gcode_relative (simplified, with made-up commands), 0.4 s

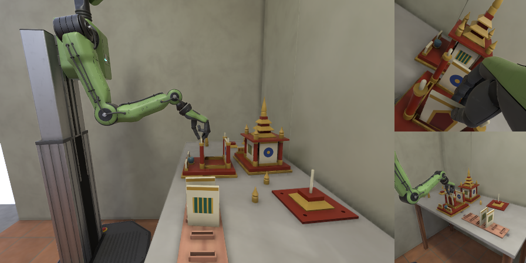R 561 -175 168, 6 6 -100, 99 -15 5, 5, tips 15 36 124, 24 56 125, 6 56 125, -10 41 62. Base. Camera 414 -991 354, 15 97 -19, 99 -16 -3

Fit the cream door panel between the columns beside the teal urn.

G91 G1 X-0.4 Y3.1 Z0.5 A0.2 B0.0 C0.2 S0.0
M100 (thumb) 0.1 3.9 -1.0
M100 (index) -0.7 -2.2 -1.2
M100 (middle) 0.3 -2.0 -0.8
M100 (ring) 0.0 0.0 -2.3
